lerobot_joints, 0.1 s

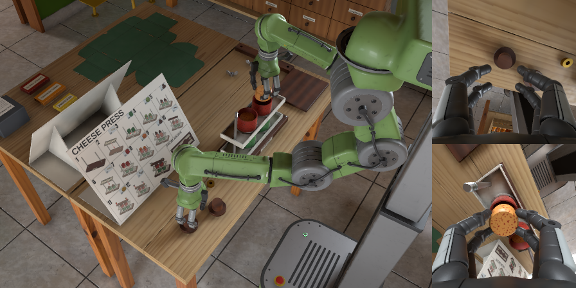R joints -12 -33 77 64 53 -139 -81, 427 -123 210, 0 0 -100, -84 55 0, 39, tips 19 -28 146, 18 27 146, -18 26 146, -18 -27 146. L joints 25 -29 66 52 145 109 -138, 404 347 88, 0 0 -100, 20 -98 0, 44, tips 18 30 147, 18 -30 146, -18 -30 146, -18 30 146. Torso joints 829. Base. Camera -14 878 1203, 35 -55 -76, -84 -54 0
{"right_j1.pos": -12.3, "right_j2.pos": -32.7, "right_j3.pos": 77.2, "right_j4.pos": 63.9, "right_j5.pos": 52.8, "right_j6.pos": -138.8, "right_j7.pos": -81.3, "right_grip.pos": 31, "right_thumb_x.pos": 18.8, "right_thumb_y.pos": -27.6, "right_thumb_z.pos": 146.2, "right_index_x.pos": 18.4, "right_index_y.pos": 27.2, "right_index_z.pos": 146.0, "right_middle_x.pos": -18.4, "right_middle_y.pos": 26.3, "right_middle_z.pos": 145.7, "right_ring_x.pos": -18.4, "right_ring_y.pos": -27.0, "right_ring_z.pos": 146.0, "left_j1.pos": 24.8, "left_j2.pos": -28.8, "left_j3.pos": 66.3, "left_j4.pos": 52.3, "left_j5.pos": 144.8, "left_j6.pos": 109.1, "left_j7.pos": -138.1, "left_grip.pos": 34, "left_thumb_x.pos": 18.2, "left_thumb_y.pos": 29.7, "left_thumb_z.pos": 146.9, "left_index_x.pos": 18.4, "left_index_y.pos": -29.8, "left_index_z.pos": 146.4, "left_middle_x.pos": -18.4, "left_middle_y.pos": -30.0, "left_middle_z.pos": 146.2, "left_ring_x.pos": -18.4, "left_ring_y.pos": 29.8, "left_ring_z.pos": 146.4, "t1.pos": 829.5, "forward.pos": 0.0, "left.pos": 0.0, "turn_left.pos": 0.0}

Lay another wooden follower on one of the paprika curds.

{"right_j1.pos": -12.3, "right_j2.pos": -32.3, "right_j3.pos": 76.0, "right_j4.pos": 64.1, "right_j5.pos": 52.1, "right_j6.pos": -137.8, "right_j7.pos": -82.1, "right_grip.pos": 19, "right_thumb_x.pos": 18.5, "right_thumb_y.pos": -21.5, "right_thumb_z.pos": 144.5, "right_index_x.pos": 18.4, "right_index_y.pos": 17.1, "right_index_z.pos": 143.5, "right_middle_x.pos": -18.4, "right_middle_y.pos": 17.2, "right_middle_z.pos": 143.2, "right_ring_x.pos": -18.4, "right_ring_y.pos": -16.5, "right_ring_z.pos": 143.4, "left_j1.pos": 24.7, "left_j2.pos": -28.1, "left_j3.pos": 65.0, "left_j4.pos": 51.9, "left_j5.pos": 145.5, "left_j6.pos": 107.7, "left_j7.pos": -137.4, "left_grip.pos": 35, "left_thumb_x.pos": 18.2, "left_thumb_y.pos": 29.7, "left_thumb_z.pos": 147.0, "left_index_x.pos": 18.4, "left_index_y.pos": -30.3, "left_index_z.pos": 146.2, "left_middle_x.pos": -18.4, "left_middle_y.pos": -30.1, "left_middle_z.pos": 146.2, "left_ring_x.pos": -18.4, "left_ring_y.pos": 29.9, "left_ring_z.pos": 146.3, "t1.pos": 829.4, "forward.pos": -0.1, "left.pos": 0.1, "turn_left.pos": 0.0}
